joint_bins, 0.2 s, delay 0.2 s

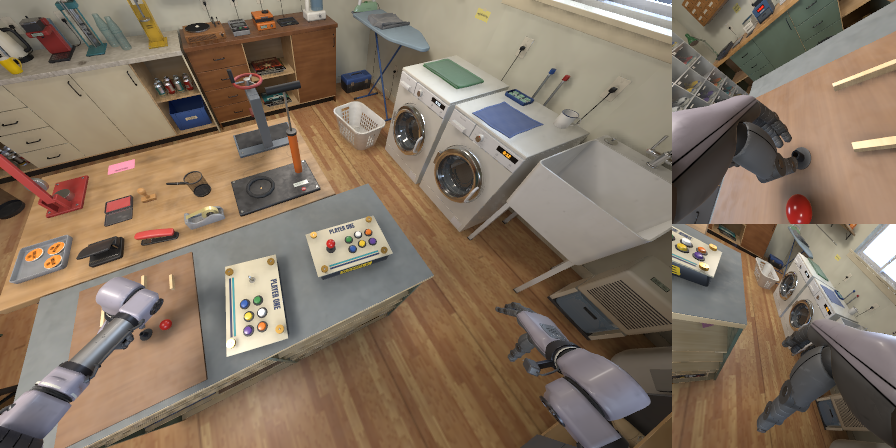R joints -30 65 126 28 -50 44, 399 -421 194, 0 0 -100, 100 0 0, 96, tips 15 -12 123, 26 105 124, 5 106 125, -16 106 122, -40 102 103. L joints -21 54 87 36 -98 149, 197 666 66, 1 0 -100, 86 -52 1, 23, tips 15 -28 124, 22 -66 125, 5 -66 125, -11 -40 66, -27 -38 60. Torso joints 775. Base. Head 11 57. Camera 228 14 855, 53 11 -84, 20 -98 0

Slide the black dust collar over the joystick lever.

127 129 128 128 129 129 255 128 128 128 128 128 128 128 128 128 128 128 128 128 128 128 130 125 125 125 128 126 62 128 128 128 128 128 128 128 128 128 128 128 128 128 128 128 128 128 128 128 128 128
